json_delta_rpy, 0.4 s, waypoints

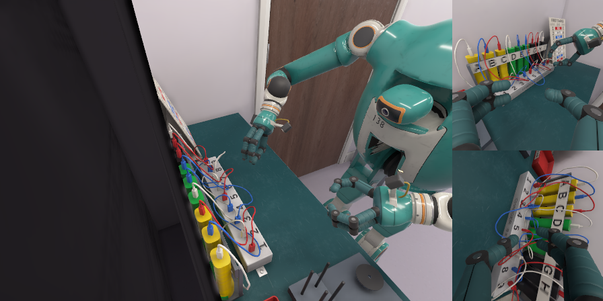R 511 -174 163, 66 39 -65, 61 23 76, 28, tips 0 -23 145, 12 22 146, -12 22 146. L 461 68 199, 59 -75 -28, -79 -62 -1, 49, tips 0 34 131, 12 -32 132, -12 -32 132. Base. Camera 808 253 633, -34 -68 -65, -88 47 -4

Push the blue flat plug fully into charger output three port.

{"right": {"position": {"x": 28.7, "y": 61.0, "z": -17.0}, "rotation": {"roll": -23.9, "pitch": -2.1, "yaw": 8.1}, "thumb": {"thumb_x": 0.0, "thumb_y": -0.2, "thumb_z": -0.3}, "index": {"index_x": 0.0, "index_y": 0.3, "index_z": 0.1}, "middle": {"middle_x": 0.0, "middle_y": -0.2, "middle_z": 0.4}}, "left": {"position": {"x": -0.3, "y": 0.1, "z": 0.3}, "thumb": {"thumb_x": 0.0, "thumb_y": -0.8, "thumb_z": -0.4}, "index": {"index_x": 0.0, "index_y": 0.0, "index_z": -0.4}, "middle": {"middle_x": 0.0, "middle_y": -0.1, "middle_z": -0.4}}, "base": {"forward": -0.2, "left": -0.1, "turn_left": 0.0}}
